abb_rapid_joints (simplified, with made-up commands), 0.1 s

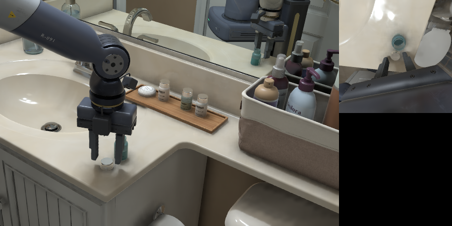R joints 80 43 78 0 60 121, 148 -488 31, -1 1 -100, -35 -94 -1, 41. Torso joints 491. Camera -612 -444 578, 85 -19 -50, -18 -98 7
MoveAbsJ [79.7,42.7,78.4,-0.3,59.5,120.6], v10, fine, tool0;
g_MoveTo 40.5;
Set_torso [491.0];

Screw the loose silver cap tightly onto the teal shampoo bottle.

MoveAbsJ [79.6,43.8,79.1,-0.2,57.5,120.7], v150, fine, tool0;
